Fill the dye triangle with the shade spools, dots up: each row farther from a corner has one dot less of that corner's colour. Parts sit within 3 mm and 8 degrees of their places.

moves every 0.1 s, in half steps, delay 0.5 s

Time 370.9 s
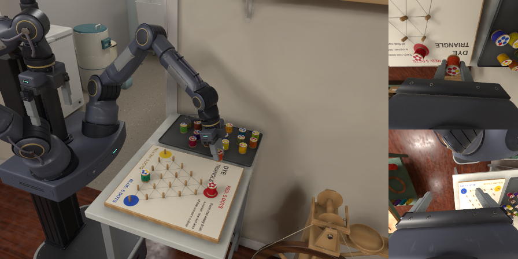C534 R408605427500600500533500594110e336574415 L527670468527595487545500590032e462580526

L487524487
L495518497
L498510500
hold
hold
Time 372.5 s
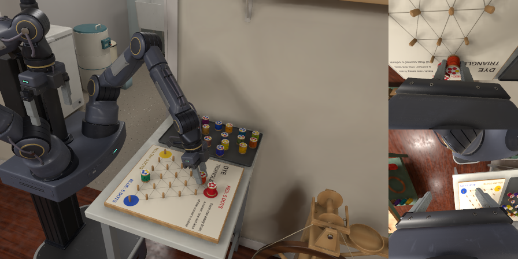C534 R408605427500600500533500594110e337574415 L514685452527596487545500589032e460584512

hold
hold
hold
hold
L500488502
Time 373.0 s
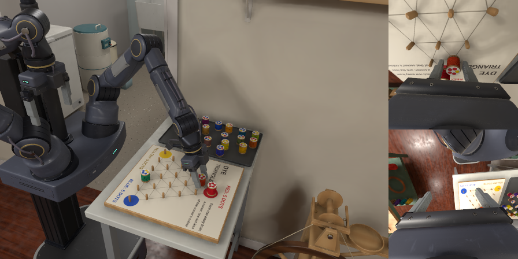C534 R408605427500600500533500594110e337574415 L514686452527596487545500589046e460585511

L500474502
L501454506500496502500
L505442515500492502500
L515452541501486506500
L526470566502478511500
L534490584501470513500
L533498588501466515500
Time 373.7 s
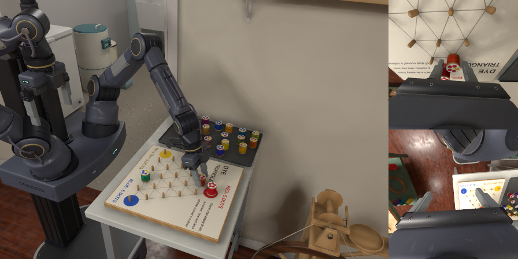C534 R408605427500600500533500594110e337574415 L514683452527596487545500590046e460584512

L532502590502464517500
L532502590502462517500
L531502585503464515500
L533502588503464515500
L530508583503468515500
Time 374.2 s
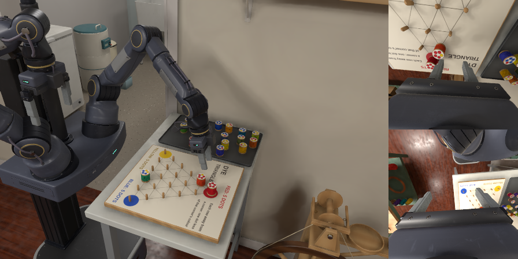C534 R408605427500600500533500594110e337574415 L520673467521597492527502596046e460579523

L527514576501472513500
L524524565502476511500
L519530552501482506500
L511532531501490504500
L505528515
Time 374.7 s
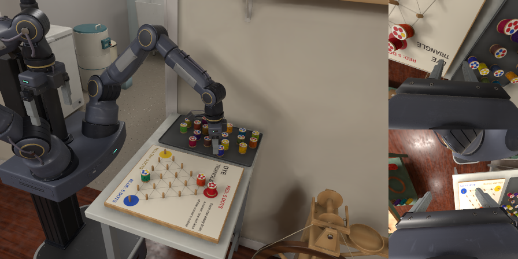C534 R408605427500600500533500594110e337574415 L528673490507600498493502600046e466582531

L501520506
L500510502
L500504500
hold
hold
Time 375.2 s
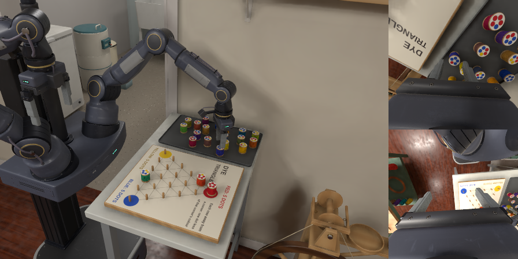C534 R408605427500600500533500594110e337574415 L533679503500600500477500597046e470586534

L498514500
L498528500
L500538502
L500538502500498500481
L498528501
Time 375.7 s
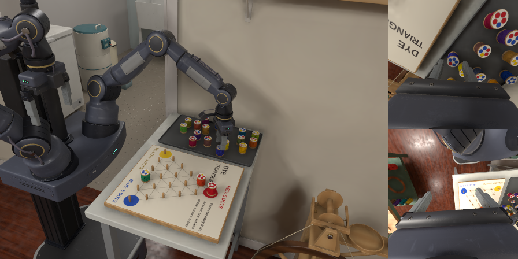C534 R408605427500600500533500594110e337574415 L533682504500600500477500597046e471587534

L498516500500500500500
hold
hold
hold
L500502500500500500492
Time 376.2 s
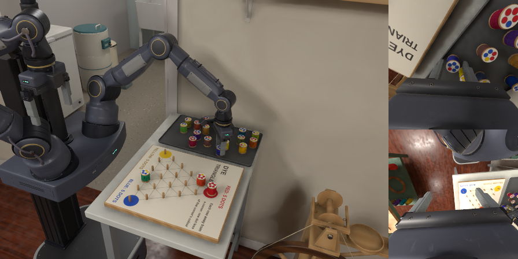C534 R408605427500600500533500594110e337574415 L533690504500600500476500597046e473590532

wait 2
L498490500
L498474500
L498446500
L493426494500502500500
L480424481500506500500
L462434462500510500500
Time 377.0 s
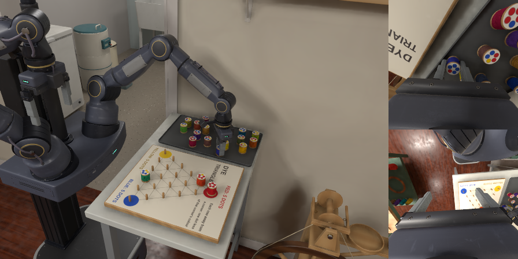C534 R408605427500600500533500594110e337574415 L533690504500600500476500597032e473590532

L442460441500512500500
L427482425500516500500
L421496416500518500500
L421500418500518500500e477486474
L421502418500518500500
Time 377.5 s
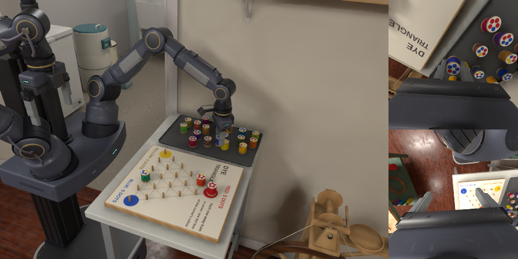C534 R408605427500600500533500594110e337574415 L529673499500600500480500598032e466582533

L419502415500520500500
L419502415500520502500
L421502418500520502500
L423500418498520500500
L419502415500520500500
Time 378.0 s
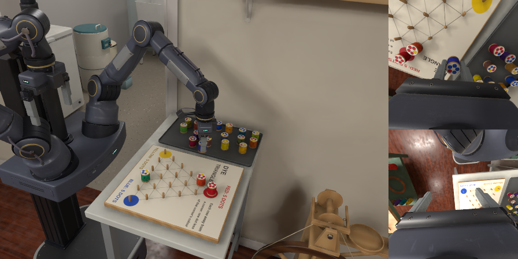C534 R408605427500600500533500594110e337574415 L512670480500600500494500600032e460577528

L421502418500518500500
L423502418500516500500
L428500423498514500500
L434504431498512501500
L445510444500510502500
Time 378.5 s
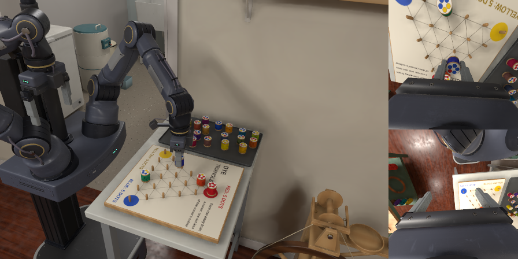C534 R408605427500600500533500594110e337574415 L489670456500600500514500599032e452576515

L459516457500508500500
L471522473
L485524486
L495518497
L498510500
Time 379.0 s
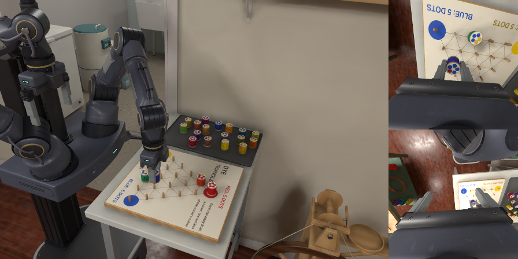C534 R408605427500600500533500594110e337574415 L471671436500600500526500597032e447579503

hold
hold
hold
hold
L500516502
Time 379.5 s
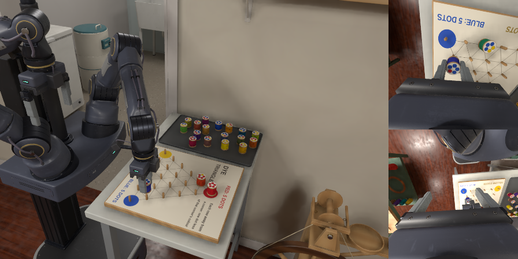C534 R408605427500600500533500594110e337574415 L467675432500600500528500596032e445582499

L500532502
L500542502
L500542502
L500534502
L500520502500500500514
L498512501
hold
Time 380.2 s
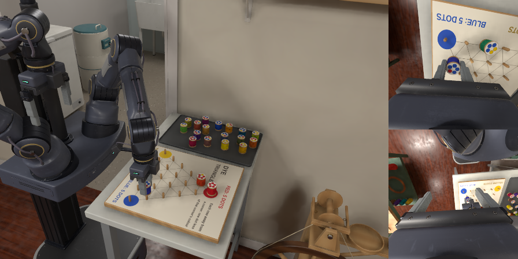C534 R408605427500600500533500594110e337574415 L467679432500600500528500596032e446584497

hold
hold
L500502500
hold
hold
